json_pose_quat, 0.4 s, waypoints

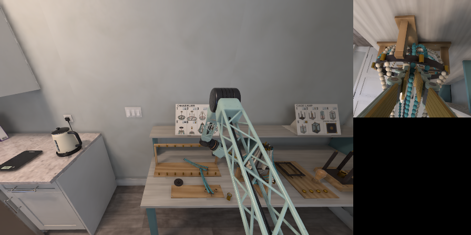R 805 -318 160, -18 -84 -52, 98 -22 2, 16. Base. Camera 72 209 907, 91 -1 -42, -1 -100 0
{"arm": {"position": [0.805, -0.318, 0.160], "rotation": [0.313, 0.683, 0.541, -0.378], "gripper": 0.016}, "base": [0.000, 0.000, 0.000]}

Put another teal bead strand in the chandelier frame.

{"arm": {"position": [0.805, -0.318, 0.166], "rotation": [0.311, 0.681, 0.543, -0.379], "gripper": 0.026}}
